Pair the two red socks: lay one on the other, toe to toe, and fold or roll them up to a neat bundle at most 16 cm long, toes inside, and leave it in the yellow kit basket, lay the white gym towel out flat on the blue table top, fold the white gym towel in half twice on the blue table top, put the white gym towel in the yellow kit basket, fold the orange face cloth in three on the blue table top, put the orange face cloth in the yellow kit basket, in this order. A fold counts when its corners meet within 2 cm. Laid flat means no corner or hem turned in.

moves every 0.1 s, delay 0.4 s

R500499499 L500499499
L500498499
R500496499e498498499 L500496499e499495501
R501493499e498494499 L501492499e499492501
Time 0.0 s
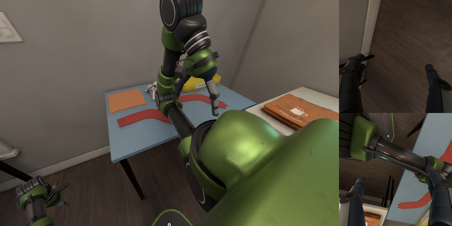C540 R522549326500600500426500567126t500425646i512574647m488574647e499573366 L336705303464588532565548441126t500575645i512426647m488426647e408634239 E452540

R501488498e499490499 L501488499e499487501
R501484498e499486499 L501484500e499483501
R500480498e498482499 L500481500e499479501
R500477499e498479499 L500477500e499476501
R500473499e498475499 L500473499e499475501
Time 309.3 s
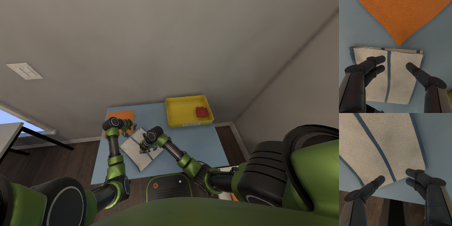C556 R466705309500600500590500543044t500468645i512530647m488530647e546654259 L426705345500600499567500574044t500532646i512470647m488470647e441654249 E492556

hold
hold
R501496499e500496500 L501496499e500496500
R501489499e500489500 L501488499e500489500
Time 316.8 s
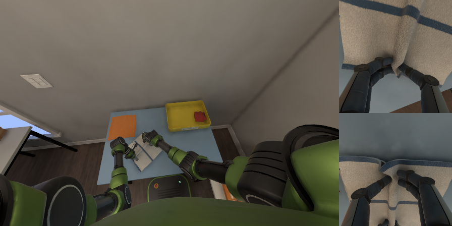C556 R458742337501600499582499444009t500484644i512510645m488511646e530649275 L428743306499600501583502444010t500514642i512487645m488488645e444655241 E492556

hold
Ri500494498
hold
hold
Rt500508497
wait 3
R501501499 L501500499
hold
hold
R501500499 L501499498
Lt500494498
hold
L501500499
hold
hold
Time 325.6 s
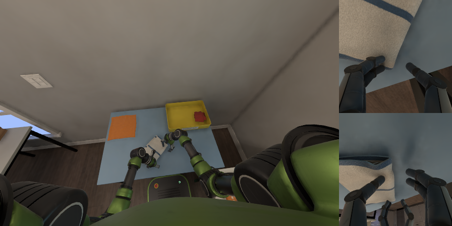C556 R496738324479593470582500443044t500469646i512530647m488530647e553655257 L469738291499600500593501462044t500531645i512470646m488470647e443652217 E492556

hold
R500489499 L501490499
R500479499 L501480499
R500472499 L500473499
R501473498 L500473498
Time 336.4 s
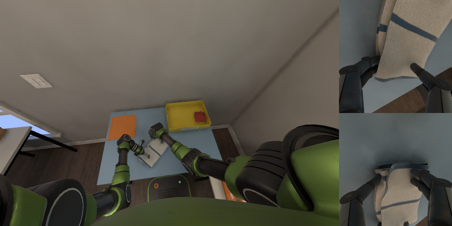C556 R478739341521597489584476452064t500459646i512540647m488540647e533648278 L452738307522597490588476460064t500541645i512460647m488460647e444655243 E492556

hold
R501499499 L501499499
R500499499499500500500t500505500i500495500m500495500 Lt500495500i500505500m500505500
hold
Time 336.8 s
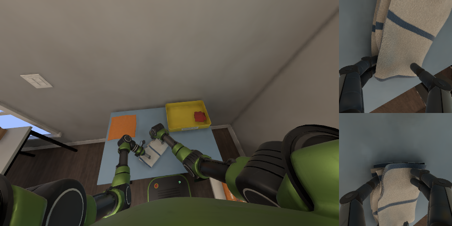C556 R479739340521597489584476452064t500459646i512540647m488540647e535649276 L453738307522597490588476460064t500541645i512460647m488460647e445655242 E492556

R499499500t500505500i500495500m500495500 L500500499t500495500i500505500m500505500
R499499500t500505500i500495500m500495500 L498500500t500495500i500505500m500505500
R498499501t500505500i500495500m500495500 L497500500t500495500i500505500m500505500
R498500500t500505500i500495500m500495500 L497500501t500495500i500505500m500505500
R498500501t500505500i500495500m500495500 L497500501t500495500i500505500m500505500
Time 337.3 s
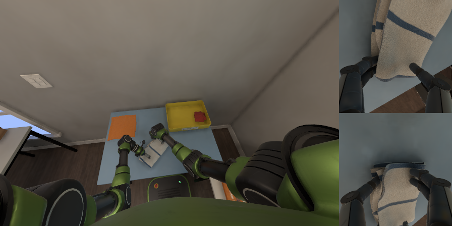C556 R479738340521597488584476452058t500462646i512537647m488537647e534649277 L453738307522597490588476460058t500538645i512463647m488463647e445655242 E492556

R498500500t500505500i500495500m500494500 L497500501t500495500i500505500m500506500
R497500501t500505500i500495500m500494500 Lt500495500i500505500m500506500
R497500501t500505500i500495500m500494500 L498500500t500495500i500505500m500506500
R497500501t500505500i500495500m500494500 L498500500t500495500i500505500m500506500
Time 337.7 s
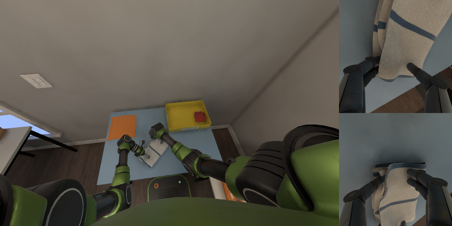C556 R478738341521597488584476452046t500468646i512531647m488531647e534649277 L452738307522597490588475460046t500532645i512469647m488468647e444655243 E492556

R498500501t500506500i500495500m500494500 L497500501t500495500i500505500m500506500
R498500501t500506500i500495500m500494500 L497500501t500495500i500505500m500506500
R498500501t500506500i500495500m500494500 L497500501t500495500i500505500m500506500
R498500500t500506500i500495500m500494500 L497500500t500495500i500505500m500506500
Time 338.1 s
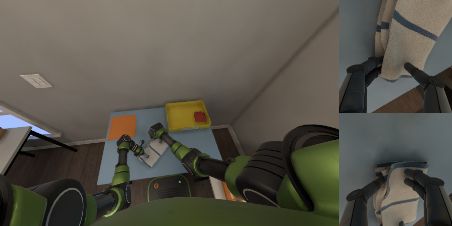C556 R477739341521597488584476452036t500473646i512526647m488525647e533648278 L451738307522597490588475460036t500527645i512474647m488474647e444655243 E492556

R498500500t500506500i500495500m500494500 L497500500t500495500i500505500m500506500
R498500500t500506500i500495500m500494500 L497500500t500495500i500505500m500506500
R497500501t500506500i500495500m500494500 L498500501t500495500i500506500m500506500
R497500501t500506500i500494500m500494500 L498500501t500495500i500506500m500506500
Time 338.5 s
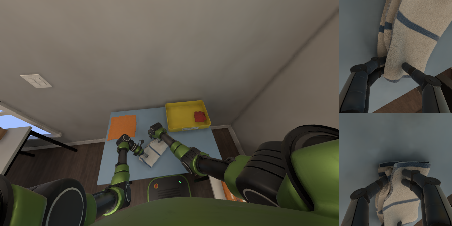C556 R476739342521597488584476452023t500479646i512521647m488518647e532648279 L450739308522597490588475460024t500521645i512479647m488481647e444655244 E492556

R497500501t500506499i500494499m500493499 L497500501t500495500i500506500m500507499
Rt500507499i500494499m500493499 Lt500494500i500506500m500507499
R499500500t500505499i500493499m500492499 L498500500t500494499i500506499m500507499
Rt500502499m500494498 Lt500498499i500507499m500507499
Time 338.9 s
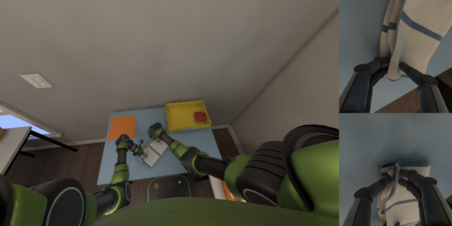C556 R475739342521597488584476452012t500485646i512516647m488512647e531647280 L449739308522597490588475460012t500515646i512485647m488487647e444655245 E492556

Ri500493499m500497498 Li500508499m500508499
Ri500492499m500497498 Lm500504498
Ri500492499 Li500508499
Ri500491499 Lt500494498i500504498m500506498
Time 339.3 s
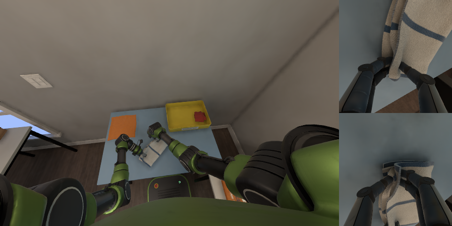C556 R474739342521597488584476452007t500488647i512513648m488510648e530647281 L448739309522597490588475460006t500513647i512489648m488491648e443654246 E492556

Rt500508497i500493497m500493498 Lt500489495i500508496m500510496
Rt500513495i500490495m500489496 Lt500484493i500511494m500514494
Rt500518492i500487493m500486494 Lt500483493i500512494m500514494
hold
Rt500516493
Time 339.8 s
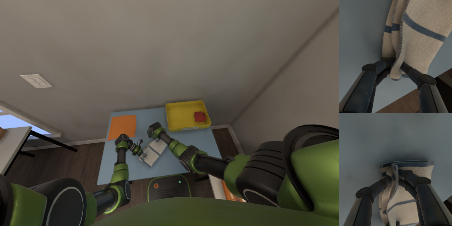C556 R474739343521597488584476452006t500486647i512509649m488509648e530647281 L448739309522597490588476460005t500515646i512494648m488494648e443654246 E492556

hold
R501494499501500502500 L501494499501500502500
R503481497503500506500 L503481497503500506500
R505468496506500510500 L505468496505500511500
R507457494508499513500 L507457494507500514500
R507451495508500514500 L507452495508500516500
R504448497507500512500 L504449497509500517500
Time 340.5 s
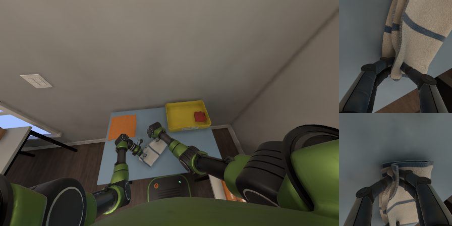C556 R474738343520597488585477452004t500487646i512509648m488508647e530647281 L448738308521597490589477460004t500515646i512494647m488494648e443654245 E492556

R499448501505500508500 L500449501510500517500
R494449505 L496450504511500517500
R491450507 L493451506512500517500
R489451509 L490452507513500517500
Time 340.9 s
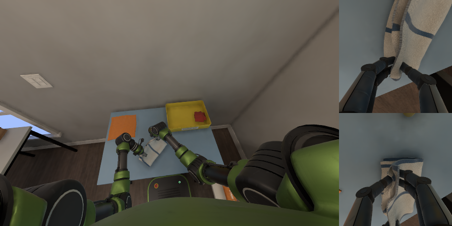C556 R475724342505600497587494451004t500487646i512509648m488508647e540652270 L449724308505600499591495459003t500514646i512494647m488494648e446655234 E492556

R487451509 L488452508513500517500
R485452512 L487453509513500517500
R483453513 L485454512513500518500
R481455515 L483456514514500518500
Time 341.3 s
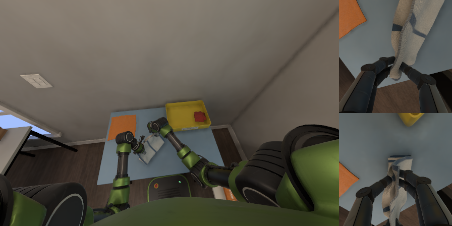C556 R473707343500600500587500451004t500487646i512509648m488508647e543653267 L447707310484598512589519459003t500514646i512493648m488494648e447654225 E492556

R480457515 L483459514513500518500
R481462514 L484463513512500516500
R486470511 L487471510510500513500
R492482506 L492482506
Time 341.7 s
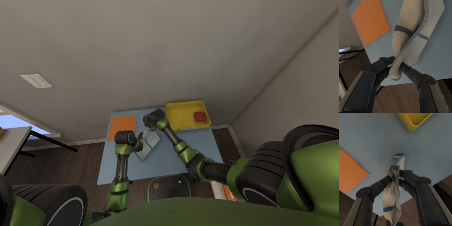C556 R468691348500600500587500451004t500487646i512509648m488508647e538651273 L442691314465590527583543464003t500513646i512493648m488493648e445653221 E492556

hold
hold
R501499499500500501500
hold
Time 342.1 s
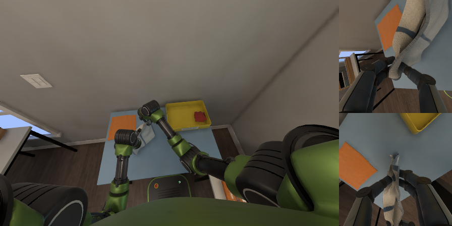C556 R462679353501600500587500451004t500487646i512509648m488508647e531647280 L436679318450578539574561472003t500513645i512492648m488493648e445653221 E492556

hold
hold
hold
hold
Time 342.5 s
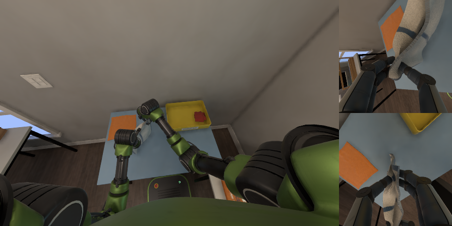C556 R461677353500600500587500451004t500487646i512509648m488508647e530647281 L435677319449577540573563472003t500513645i512492648m488493648e444653221 E492556

hold
hold
hold
R492499507 L491500506504502494500
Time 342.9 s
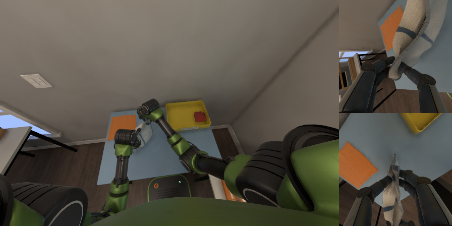C556 R461678353500600500587500451004t500487646i512509648m488508647e530647281 L435678319449577540573563472003t500513645i512492648m488493648e444653221 E492556

R483499514 L481500513508505487500
R474499521 L472499519511507481500
R471499524 L468499522513508479500
R469499526 L466499524514508478500
